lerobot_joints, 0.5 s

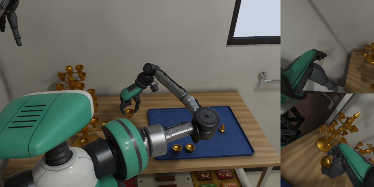R joints 101 107 -77 114 128 -85 -63, 345 -393 179, -1 0 -100, 30 95 -1, 22, tips 15 22 124, 15 73 125, 6 45 62, -10 43 56, -22 42 51. L joints 156 -3 -81 41 83 -113 54, 478 -4 586, 11 3 -99, -95 -28 -12, 96, tips 15 12 123, 21 -106 124, 4 -106 125, -13 -107 122, -28 -104 102. Torso joints 188. Base. Camera -484 89 967, 68 -44 -58, -54 -84 1
{"right_j1.pos": 101.1, "right_j2.pos": 107.1, "right_j3.pos": -77.3, "right_j4.pos": 114.0, "right_j5.pos": 128.3, "right_j6.pos": -85.2, "right_j7.pos": -63.3, "right_grip.pos": 23, "right_thumb_x.pos": 15.1, "right_thumb_y.pos": 21.8, "right_thumb_z.pos": 124.2, "right_index_x.pos": 14.9, "right_index_y.pos": 72.5, "right_index_z.pos": 125.2, "right_middle_x.pos": 6.3, "right_middle_y.pos": 45.2, "right_middle_z.pos": 62.5, "right_ring_x.pos": -10.3, "right_ring_y.pos": 43.1, "right_ring_z.pos": 55.5, "right_little_x.pos": -21.9, "right_little_y.pos": 41.6, "right_little_z.pos": 50.9, "left_j1.pos": 156.1, "left_j2.pos": -2.7, "left_j3.pos": -81.1, "left_j4.pos": 41.2, "left_j5.pos": 83.4, "left_j6.pos": -112.6, "left_j7.pos": 54.4, "left_grip.pos": 100, "left_thumb_x.pos": 15.1, "left_thumb_y.pos": 12.0, "left_thumb_z.pos": 123.1, "left_index_x.pos": 21.1, "left_index_y.pos": -105.7, "left_index_z.pos": 124.2, "left_middle_x.pos": 4.0, "left_middle_y.pos": -106.2, "left_middle_z.pos": 125.3, "left_ring_x.pos": -12.5, "left_ring_y.pos": -106.9, "left_ring_z.pos": 121.6, "left_little_x.pos": -28.1, "left_little_y.pos": -104.4, "left_little_z.pos": 102.2, "t1.pos": 187.9, "forward.pos": 0.0, "left.pos": 0.0, "turn_left.pos": 0.0}

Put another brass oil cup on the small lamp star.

{"right_j1.pos": 101.8, "right_j2.pos": 88.5, "right_j3.pos": -67.3, "right_j4.pos": 107.9, "right_j5.pos": 116.1, "right_j6.pos": -80.2, "right_j7.pos": -30.1, "right_grip.pos": 7, "right_thumb_x.pos": 17.0, "right_thumb_y.pos": 41.3, "right_thumb_z.pos": 119.9, "right_index_x.pos": 17.5, "right_index_y.pos": 52.6, "right_index_z.pos": 120.3, "right_middle_x.pos": 6.3, "right_middle_y.pos": 44.4, "right_middle_z.pos": 63.0, "right_ring_x.pos": -10.6, "right_ring_y.pos": 43.5, "right_ring_z.pos": 55.3, "right_little_x.pos": -21.4, "right_little_y.pos": 41.5, "right_little_z.pos": 50.9, "left_j1.pos": 156.1, "left_j2.pos": -2.7, "left_j3.pos": -81.1, "left_j4.pos": 41.2, "left_j5.pos": 83.4, "left_j6.pos": -112.6, "left_j7.pos": 54.4, "left_grip.pos": 100, "left_thumb_x.pos": 15.1, "left_thumb_y.pos": 12.0, "left_thumb_z.pos": 123.1, "left_index_x.pos": 21.1, "left_index_y.pos": -105.7, "left_index_z.pos": 124.2, "left_middle_x.pos": 4.0, "left_middle_y.pos": -106.2, "left_middle_z.pos": 125.3, "left_ring_x.pos": -12.5, "left_ring_y.pos": -106.9, "left_ring_z.pos": 121.6, "left_little_x.pos": -28.1, "left_little_y.pos": -104.4, "left_little_z.pos": 102.2, "t1.pos": 187.9, "forward.pos": 0.0, "left.pos": 0.2, "turn_left.pos": 0.0}
